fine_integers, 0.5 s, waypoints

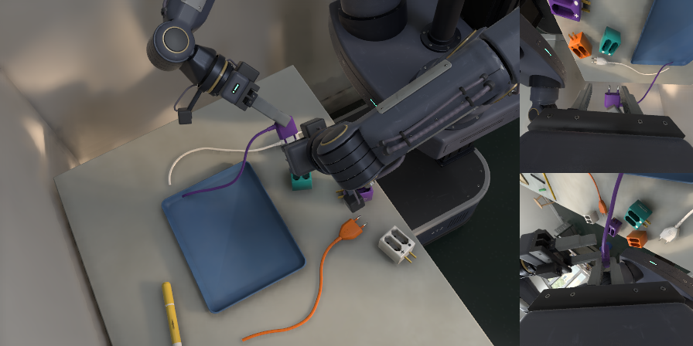R 437 123 185, -55 60 -58, -5 -71 -70, 12. L 421 179 168, -3 -64 -77, 100 -6 2, 52. Camera 636 601 955, -13 -46 -88, -89 45 -10
43705,12288,18513,-22699,-2228,7060,1236,42137,17938,16837,18843,17624,-6599,5209

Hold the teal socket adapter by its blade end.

45874,2510,16526,-25593,2107,7997,44,40884,14227,12887,24525,18816,468,5209
